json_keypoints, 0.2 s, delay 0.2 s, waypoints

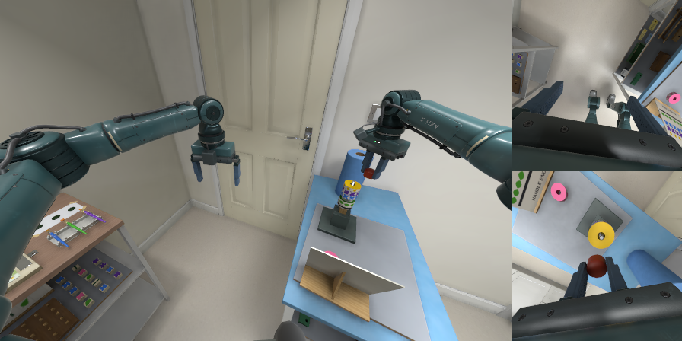R 627 -274 267, 0 -1 -100, 86 51 -1, 31. L 523 200 257, 0 0 -100, 0 -100 0, 110. Base. Camera 117 14 569, 83 14 -54, 16 -99 0
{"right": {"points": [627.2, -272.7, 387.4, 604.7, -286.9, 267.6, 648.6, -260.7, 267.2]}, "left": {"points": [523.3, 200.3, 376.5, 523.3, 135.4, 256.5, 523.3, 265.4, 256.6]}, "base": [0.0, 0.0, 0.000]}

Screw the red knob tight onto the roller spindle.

{"right": {"points": [639.0, -245.8, 379.9, 625.5, -266.5, 260.2, 651.9, -228.0, 259.7]}, "left": {"points": [523.5, 200.6, 376.4, 523.5, 135.6, 256.4, 523.5, 265.6, 256.4]}, "base": [0.2, -0.5, 0.001]}
